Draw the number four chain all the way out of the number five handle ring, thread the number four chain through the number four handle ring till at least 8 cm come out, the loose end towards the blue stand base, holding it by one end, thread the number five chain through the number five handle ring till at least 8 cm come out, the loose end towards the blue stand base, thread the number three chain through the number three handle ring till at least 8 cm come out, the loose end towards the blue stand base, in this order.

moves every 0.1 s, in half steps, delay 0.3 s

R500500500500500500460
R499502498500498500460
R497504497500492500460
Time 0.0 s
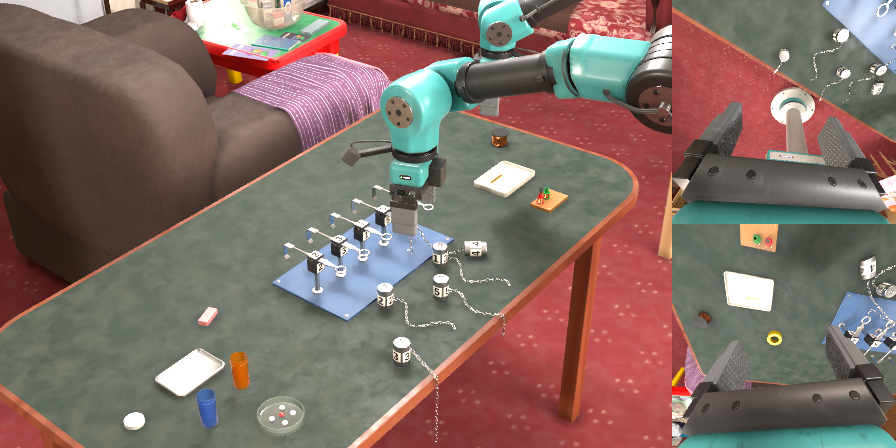C533 R577727710500600499465499406094 L525710577500600500535500594094

R495506491499482498466
R493510485500472497500
R491516479500462497500
R487520475500450497500
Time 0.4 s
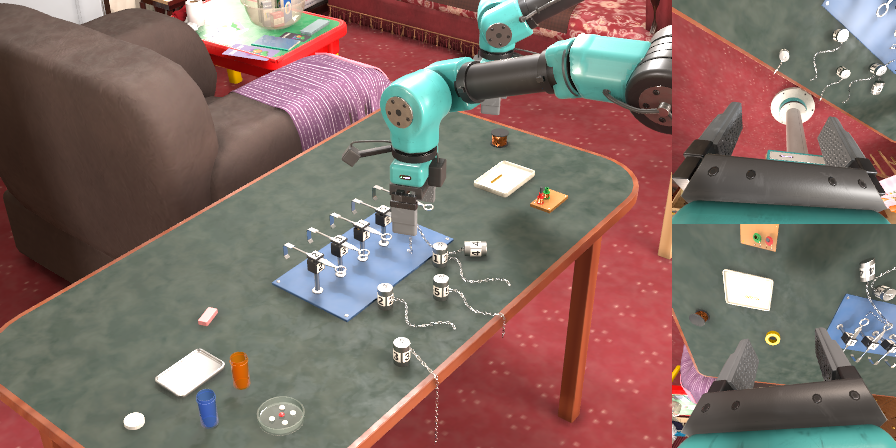C533 R577727709500600499469499405066 L525710577500600500535500594094

R484522471499442496500
R482524468501434494500
R481526467502432496500
R482526466502432496500
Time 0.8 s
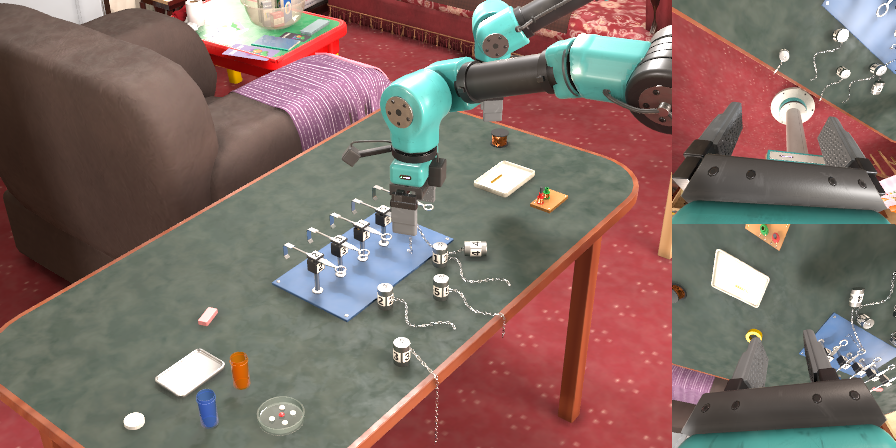C533 R575731704503600500502499400046 L525710577500600500535500594094

R482526466502432496500
R481528467502432496500
R481526467503430497500
R481524467505432496500
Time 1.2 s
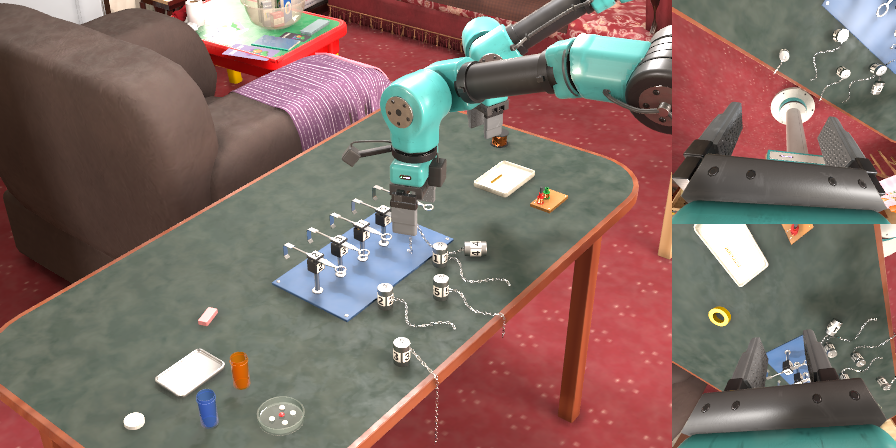C533 R571737697506600503551500414046 L525710577500600500535500594094

R482526466505432496500
R479526465504432499500
R481526467504432499500
R481528467504432499500
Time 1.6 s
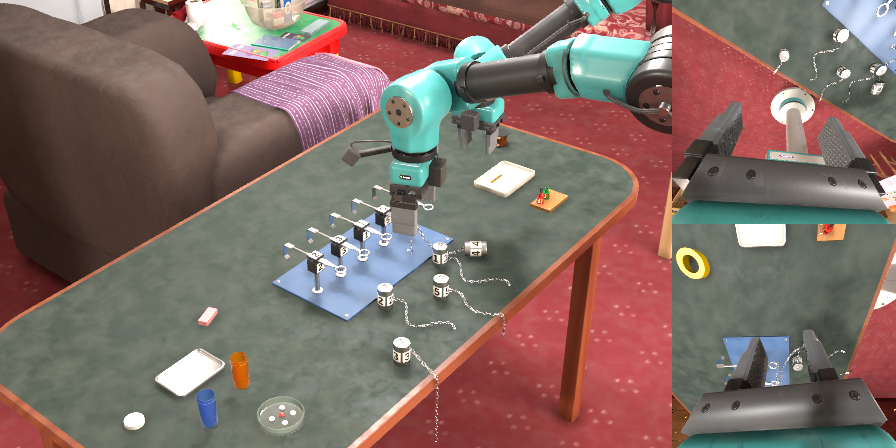C533 R566743690506599508588499452046 L525710577500600500535500594094

R479526465504432502500
R478524466504432502500
R478526466504432502500
R479526465504432502500
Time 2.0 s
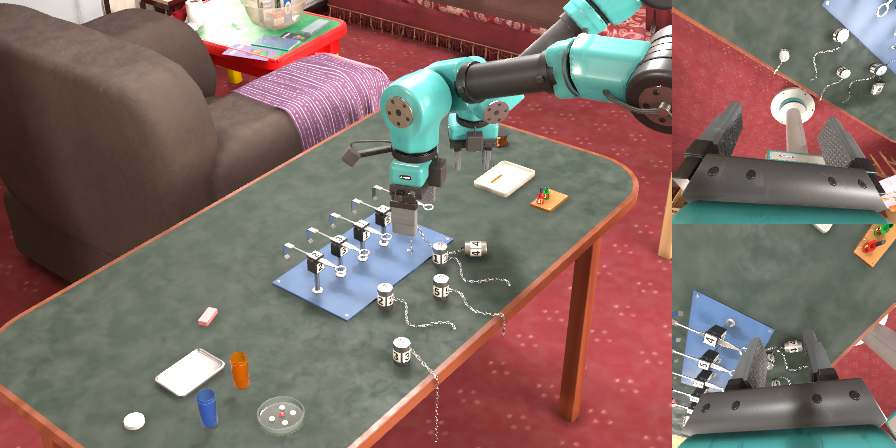C533 R562749682500599513600499503046 L525710577500600500535500594094

R481526464504432502500
R478526464504430502500
R481526467503432503500
R482526468501432504500
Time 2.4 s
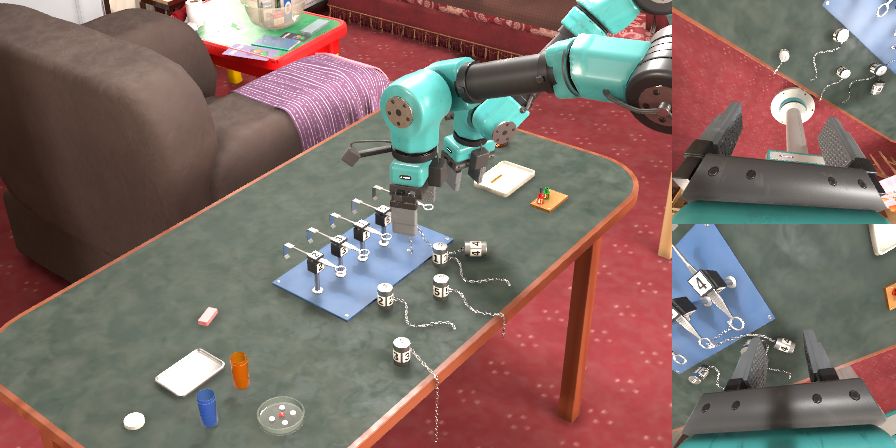C533 R558754674491599514585500553046 L525710577500600500535500594094

R483524473501436504500
R487522477501440504500
R492520484501448504500
R494516489501458502500
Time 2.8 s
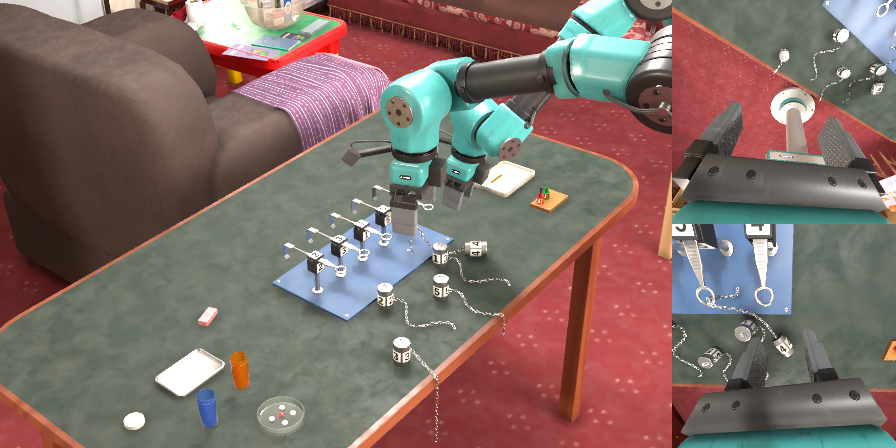C533 R553760667483598509546500589046 L525710577500600500535500594094

R498512494501470502500
R500508497498482501500
R500504500498492501500
hold
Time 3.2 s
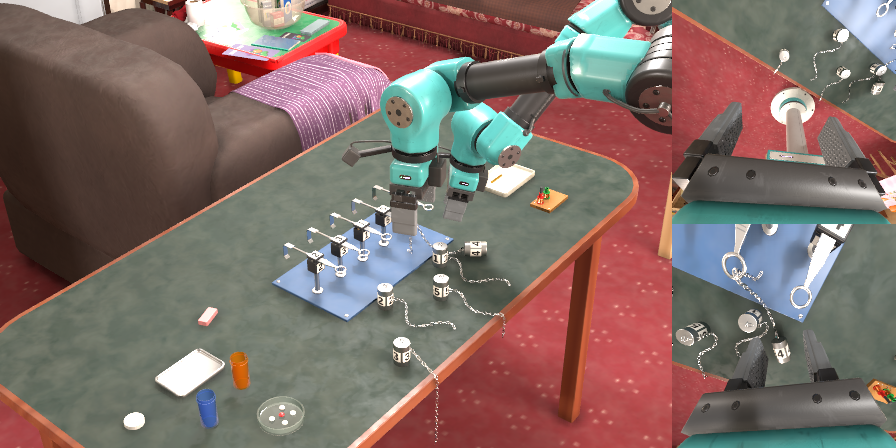C533 R551764664478598503511500599046 L525710577500600500535500594094

R500500500500500500500
hold
R500500500500500500469
R502502496
R504506489500500497500
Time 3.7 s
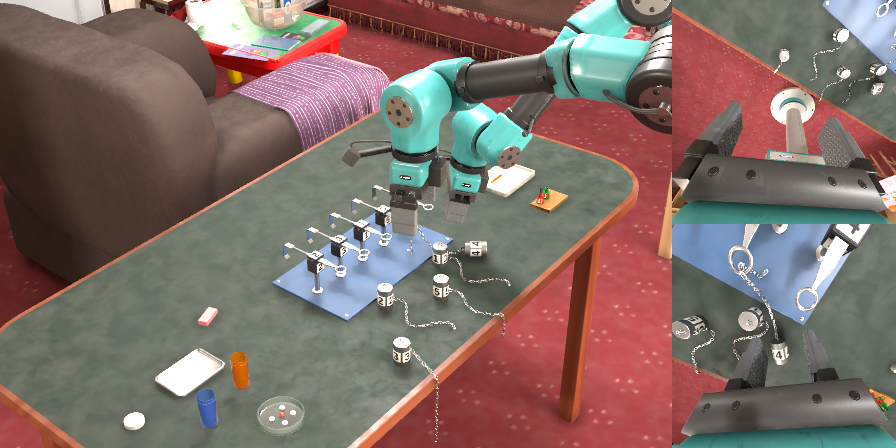C533 R551765664477597501505500600046 L525710577500600500535500594094

R506514482501500494500
R508522475499500493500
R505528478499500493500
R500534487
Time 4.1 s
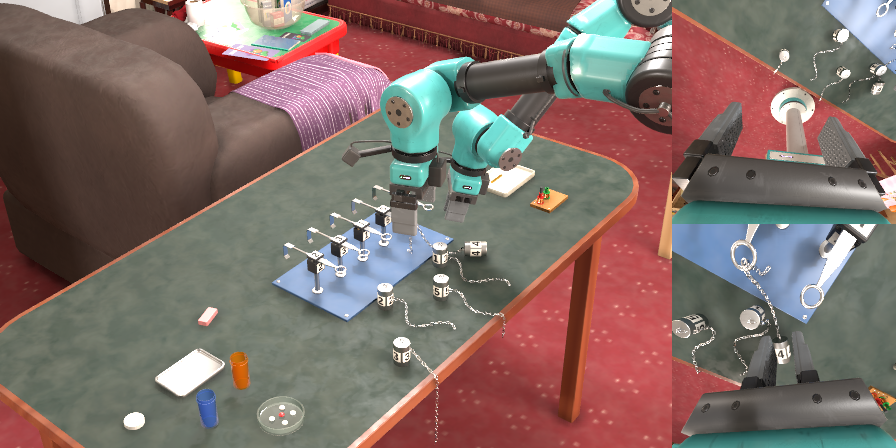C533 R552766662479598501505500600018 L525710577500600500535500594094

R496538495
R494538499
R494538499
R493536501
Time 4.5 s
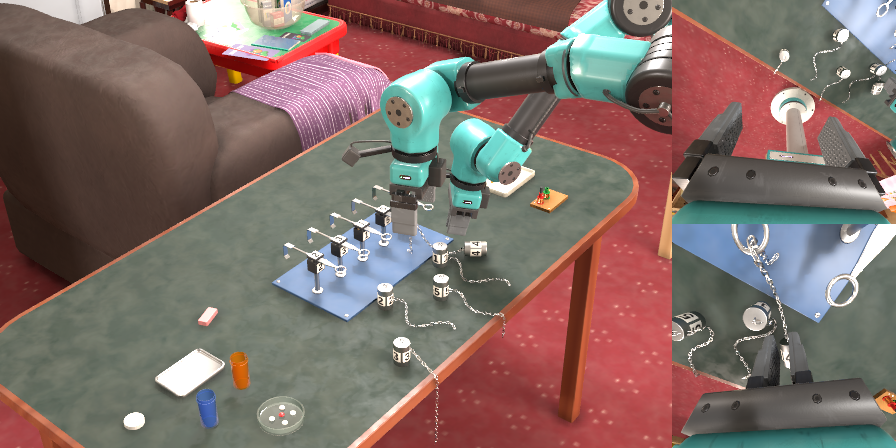C533 R553772658483598501505500600015 L525710577500600500535500594094

R496534501
R496540501
R496544501
R497546500501502494485
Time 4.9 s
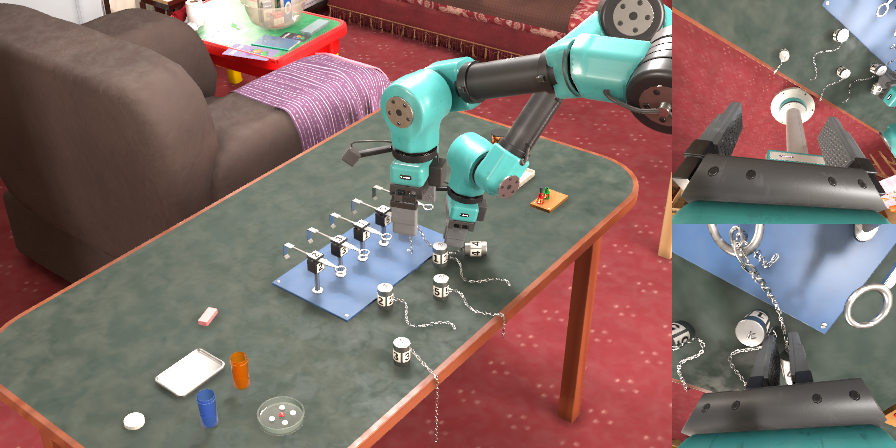C533 R551779658482598501505500600015 L525710577500600500535500594094

R499546498502502493500
hold
hold
hold
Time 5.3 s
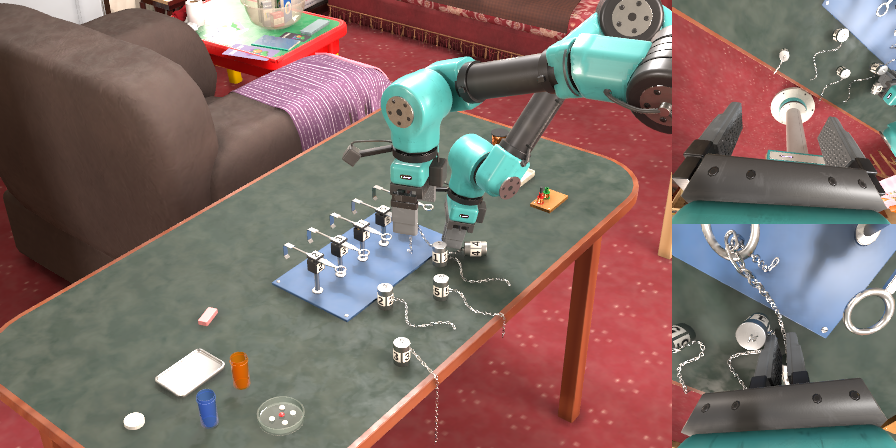C533 R551782658480598499505502600006 L525710577500600500535500594094

R501506502
hold
hold
hold
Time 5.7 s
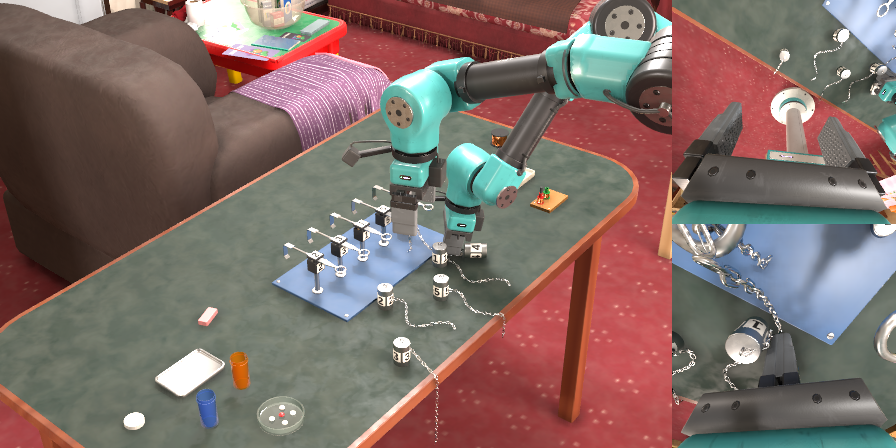C533 R550785658482598500505501600000 L525710576500600500535500594094

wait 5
R503498500
R503490500500500500516
R506474501
R506462501
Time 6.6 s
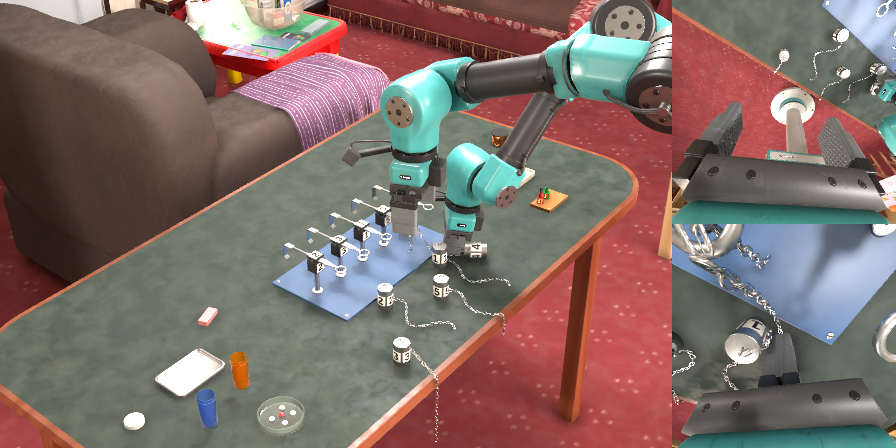C533 R550785658483598501506500600000 L525710577500600500535500593094

R504466499
R503478500
R503490500
hold
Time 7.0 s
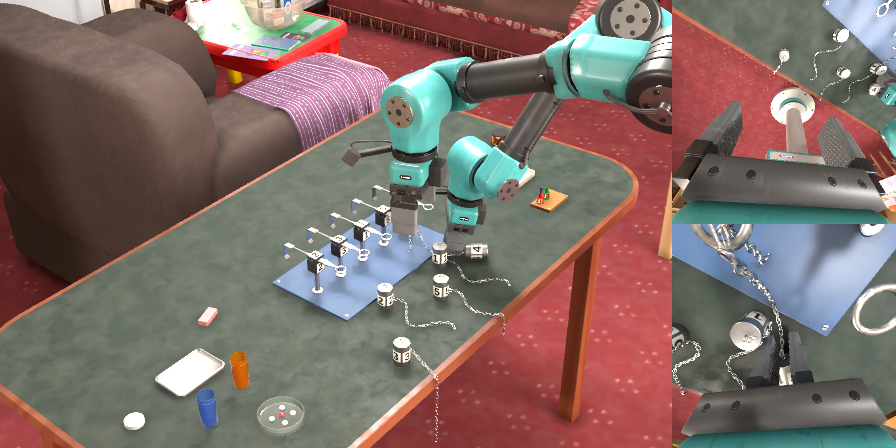C533 R552780658483598501506500600016 L525710577500600500535500594094

R500500500
hold
hold
R500502497502508499500
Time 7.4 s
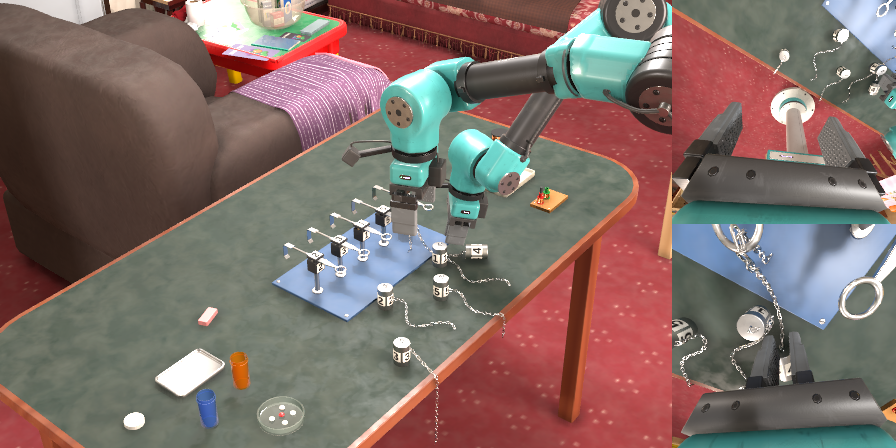C533 R552777658483598501506500600016 L525710577500600500535500594094

R501506494500516497500
R501512492499518496500
R501518494499518496500
R497522497
R497524500500504500500
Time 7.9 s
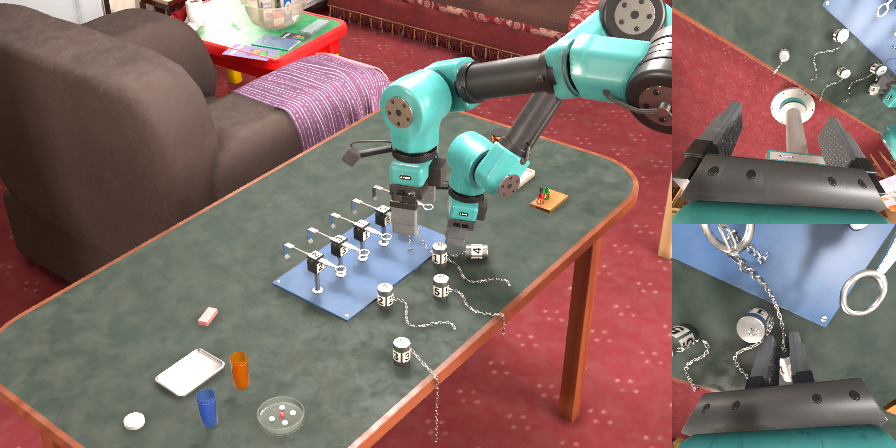C533 R552778658484599502513500599016 L525710577500600500535500594094

R496524501
R497524500
R497526500
R498530501
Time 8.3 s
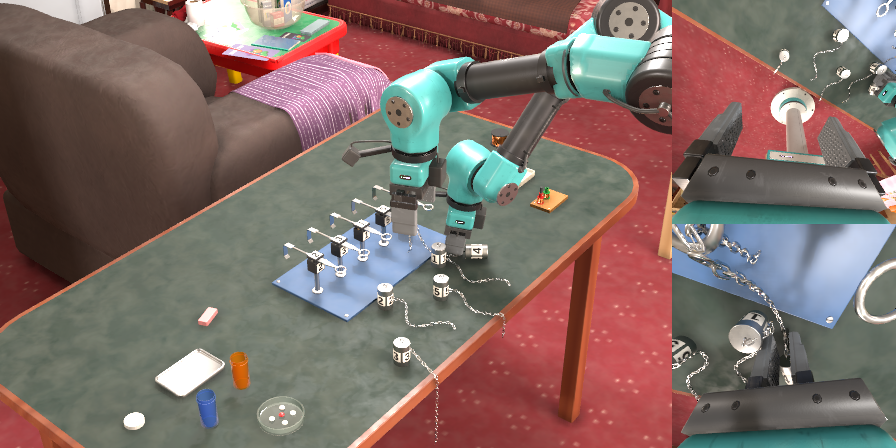C533 R552782657486599503520500598016 L525710577500600500535500594094

R498530501502500496500
hold
hold
R498522501
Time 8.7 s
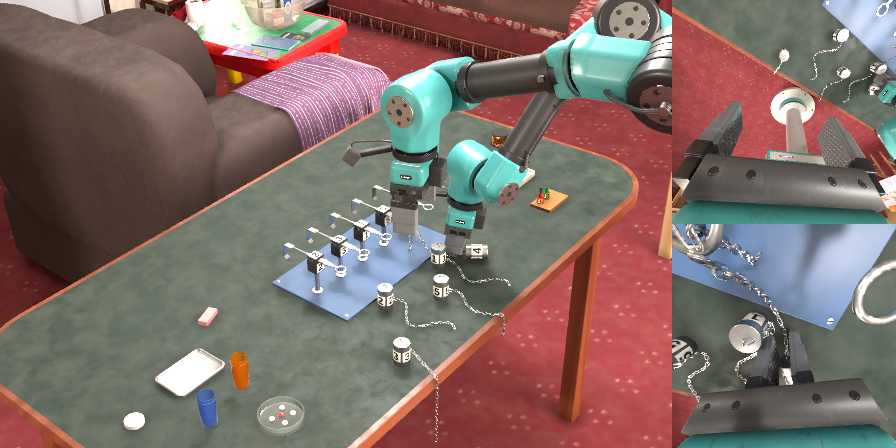C533 R552782657484599502520501598016 L525710577500600500535500594094

R498514501
R498506501502504496500
R498500501502506499500
R500498503502508499500
R501498504501510502500 L500500500
R500502503501508502500
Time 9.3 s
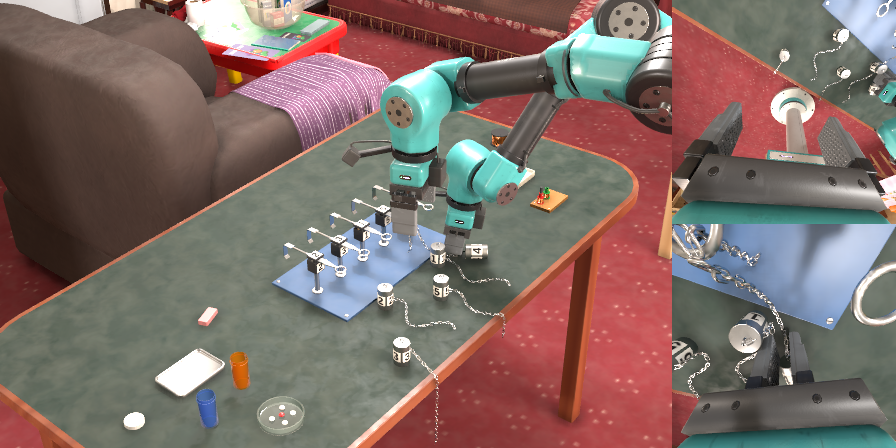C533 R551782657485599502521501598016 L525710577500600500535500594094

R498508501
R500514500
R500516500
R500514500
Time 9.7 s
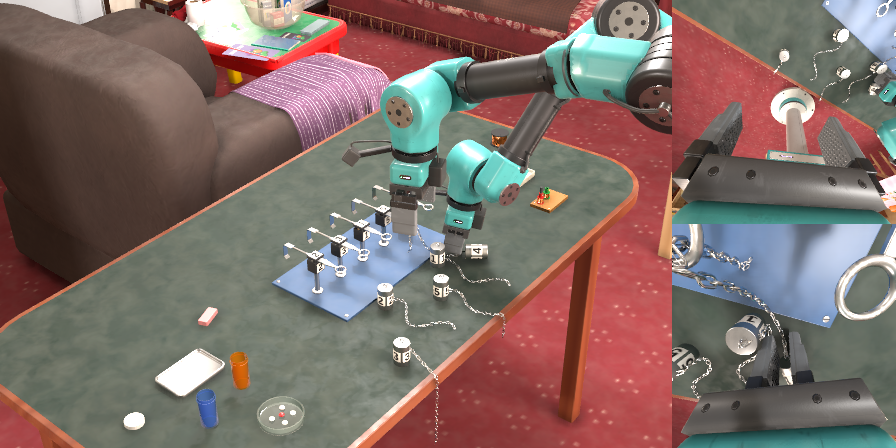C533 R551782658485599504527500596016 L525710577500600500535500593094

R500510500
hold
hold
hold
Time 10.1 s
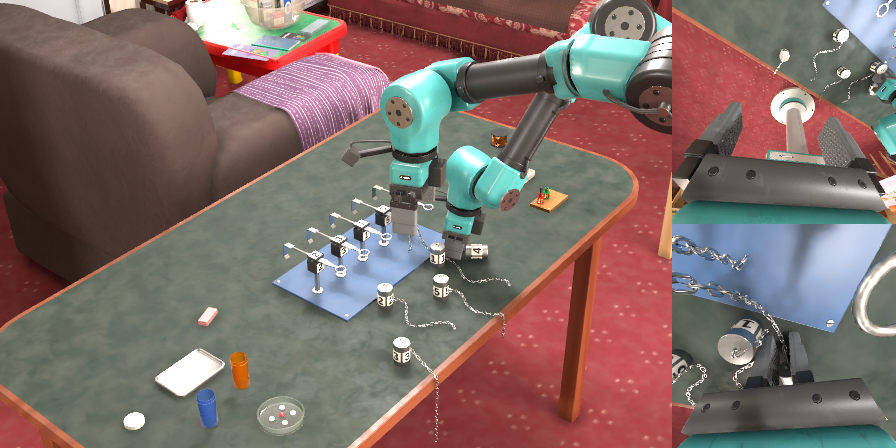C533 R551785658485599504527500596016 L525710577500600500535500594094

hold
hold
hold
R500502500
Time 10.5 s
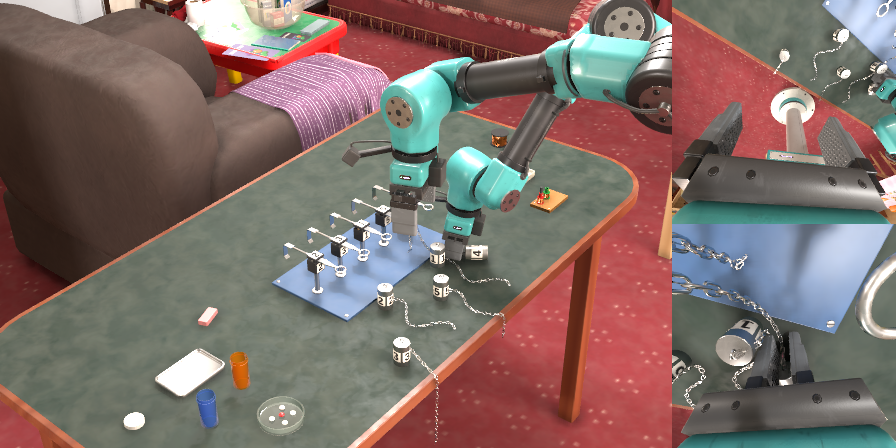C533 R551786658485599504527500596016 L525710577500600500535500594094

R500504500500500500495
hold
R500502500500500500497
hold
R500502500500500500497
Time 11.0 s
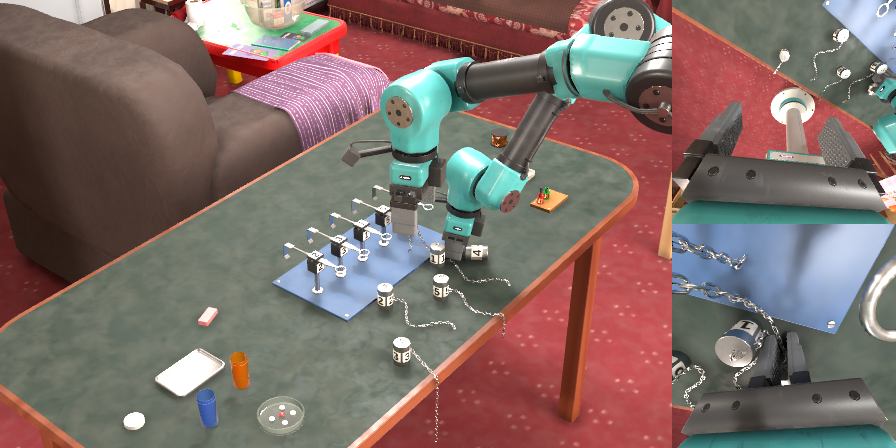C533 R551786658485599504527500596011 L525710577500600500535500594094

hold
hold
hold
R500494500
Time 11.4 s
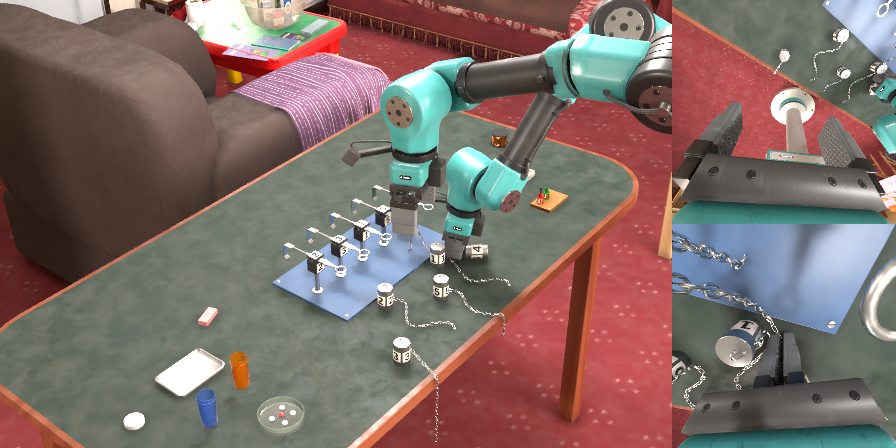C533 R551786658485599504527500596005 L525710577500600500535500594094

R500484500
R500466500
R498450501
R496430501
R493418501501500502500
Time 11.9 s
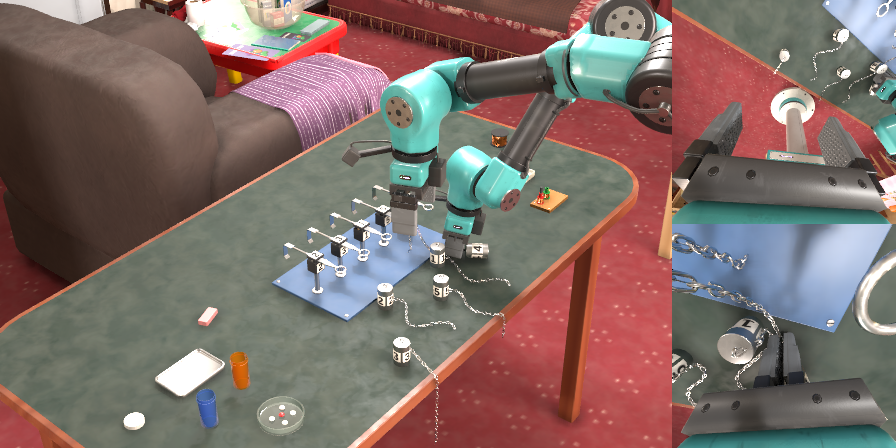C533 R551784658485599504527500596005 L525710577500600500535500594094

R484400500501500504500
R474390500504500507500
R461388503504500512500
R448390503504500515500
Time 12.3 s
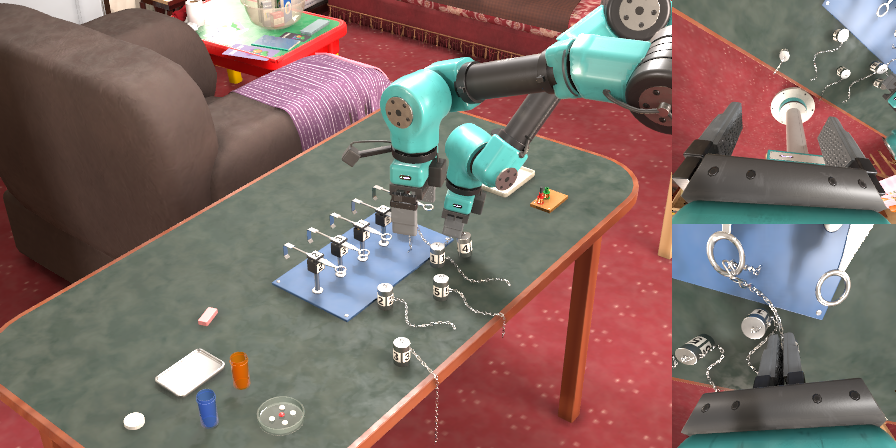C533 R551770658484599504527500596005 L525710577500600500535500594094

R443396503504500517500
R442402501505498519500
R448412503505498516500
R456418503504500512500
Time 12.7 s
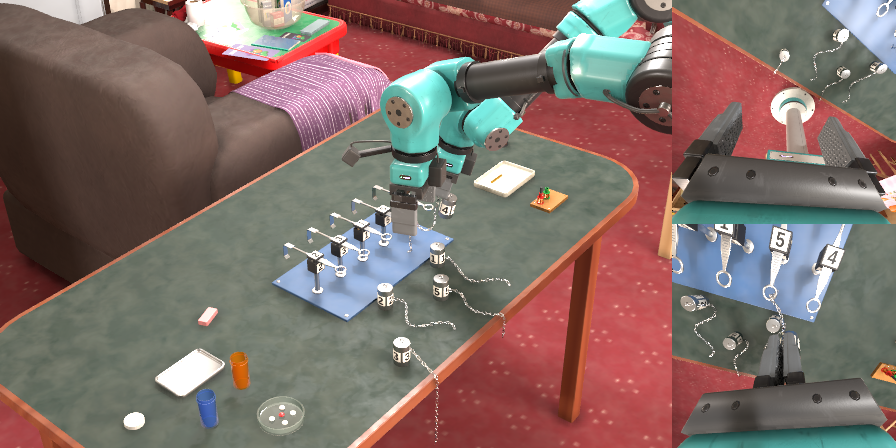C533 R542747658475597507527500596005 L525710577500600500535500594094

R467420501503500510500
R480426501501500507500
R490430500501500504500
R496438501
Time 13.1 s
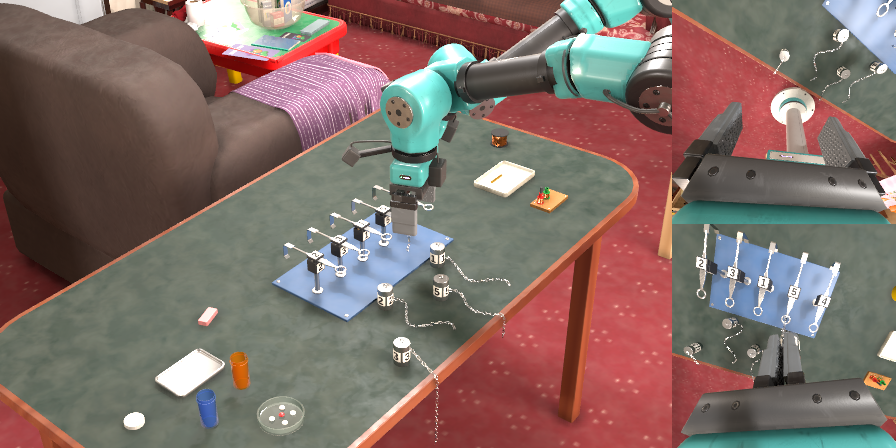C533 R531727659464593510526500597005 L525710577500600500535500594094

R500448500
R500458500
R500466500
R501476502
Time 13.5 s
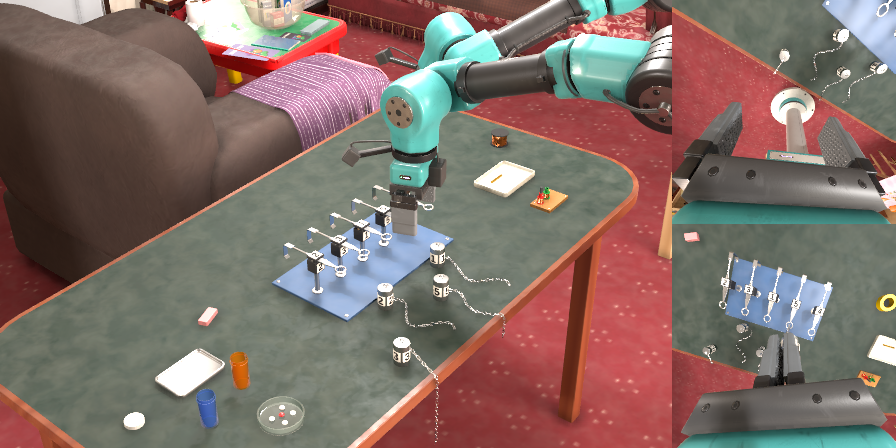C533 R528711659460591511526500597005 L525710577500600500535500594094

R504486505
R508494506
R510498510
R511498514
